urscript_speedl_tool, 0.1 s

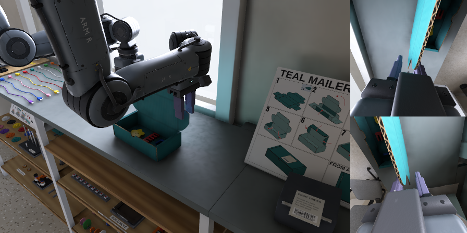R 21 425 730, 0 100 0, 68 0 73, 36. L -161 425 899, 0 100 0, -68 0 -73, 34. Base. Camera 565, -1 52 86, 100 2 0

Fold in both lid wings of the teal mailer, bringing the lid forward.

speedl(in_tool([0.000, 0.000, 0.000, -0.03, 0.01, 0.00]), a=5) # right
rq_move(165) # right
speedl(in_tool([0.005, 0.002, 0.000, 0.00, 0.00, 0.00]), a=5) # left
rq_move(163) # left
set_base([0.000, 0.000, 0.00])
